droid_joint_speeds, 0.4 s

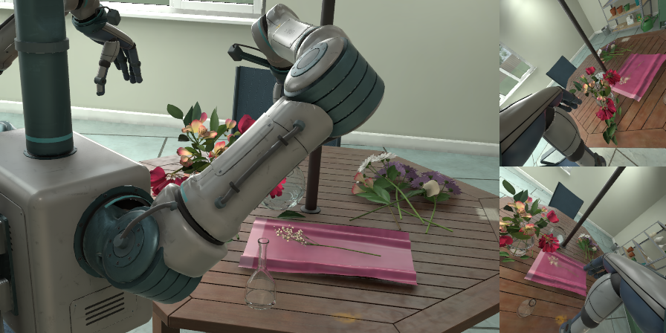R joints 143 28 63 98 89 71 -153, 536 0 407, 0 0 -100, 95 31 0, 93, tips 15 -10 122, 21 103 119, 4 105 123, -13 105 119, -28 101 98. L joints 130 86 105 128 -27 -146 114, 360 311 455, 0 0 -100, -95 -31 0, 93, tips 15 10 122, 21 -103 119, 4 -105 123, -13 -106 119, -28 -102 98. Torso joints 774. Camera -310 -741 756, 66 66 -36, 72 -69 4

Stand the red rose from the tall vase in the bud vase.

[0.00, 0.02, -0.01, 0.04, -0.02, -0.03, 0.04, 0.00, 0.000, 0.000, 0.000, 0.000, 0.000, 0.000, 0.000, 0.000, 0.000, 0.000, 0.000, 0.000, 0.000, 0.000, 0.000, -0.02, 0.04, 0.00, 0.04, -0.04, 0.05, -0.03, 0.00, 0.000, 0.000, 0.000, 0.000, 0.000, 0.000, 0.000, 0.000, 0.000, 0.000, 0.000, 0.000, 0.000, 0.000, 0.000, -0.097]
